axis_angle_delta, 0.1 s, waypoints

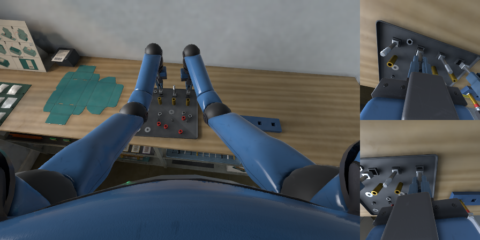R 668 -62 95, 0 0 -100, 7 -100 0, 11. L 680 108 94, 0 0 -100, 6 -100 0, 11. Base. Camera 96 -1 756, 47 -1 -88, -2 -100 0

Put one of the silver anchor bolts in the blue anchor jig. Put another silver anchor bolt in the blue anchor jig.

right position: -0.1 0.0 4.5; rotation: 0.33 0.33 -0.89 0.6; gripper: 0.0
left position: -0.1 0.0 4.5; gripper: 0.0
base: 0.0 0.0 0.0
